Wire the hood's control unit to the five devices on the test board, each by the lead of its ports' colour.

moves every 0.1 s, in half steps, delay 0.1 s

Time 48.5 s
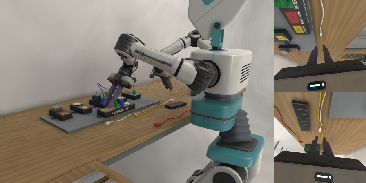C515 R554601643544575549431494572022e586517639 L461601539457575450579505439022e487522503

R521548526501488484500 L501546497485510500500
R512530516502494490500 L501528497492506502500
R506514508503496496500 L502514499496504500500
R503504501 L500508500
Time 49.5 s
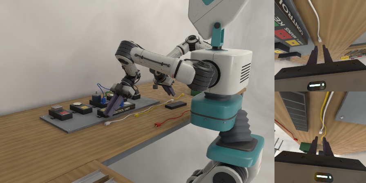C515 R557608648547571553426500567022e584522640 L461609539453571447575500434022e487527508

R504524498 L504524500
R504536500500498500500 L504536500
R504542500500498500500 L504542503500502500500
R502534499 L501534502
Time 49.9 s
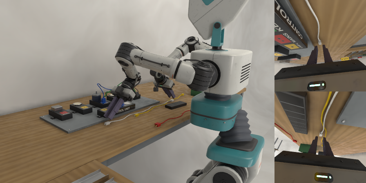C515 R558613648547571553425500566022e583524640 L462613539454571447575500434022e487529509

R500522500 L500522500
R500510500
hold
hold
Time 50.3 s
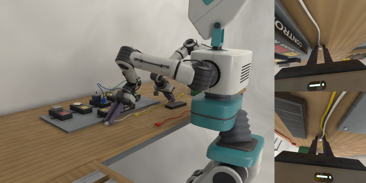C515 R558618648547570554425500566022e581528640 L462618539453571447575500433022e487533510

R500502500498500501478 L500502500502500499478
hold
L500502500500500500500
R500502500
R500502500
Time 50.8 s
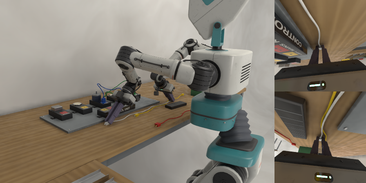C515 R558618647546571553425500566012e582527640 L462618539453571447575500434012e487533510

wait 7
R500494500 L500496500
R500484500 L501486502
R497466499499500503500 L502466504504498498500
R494450496498502505500 L503446505506494499500
